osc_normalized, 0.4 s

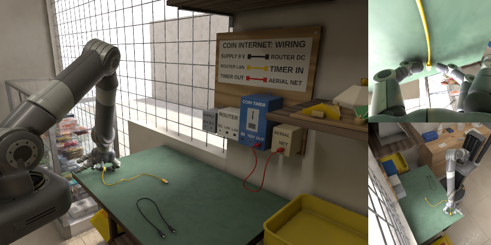R 565 337 791, 26 45 -85, -70 70 16, 26, tips 0 -26 158, 30 125 157, 0 24 160, -30 125 156. Camera -170 -693 1384, 79 55 -27, 58 -82 0

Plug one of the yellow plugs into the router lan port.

[0.001, 0.001, -0.016, 0.000, 0.000, 0.000, 0.68, 0.000, 0.018, -0.001, 0.000, 0.000, 0.000, 0.000, -0.019, 0.003, 0.000, 0.000, 0.000]
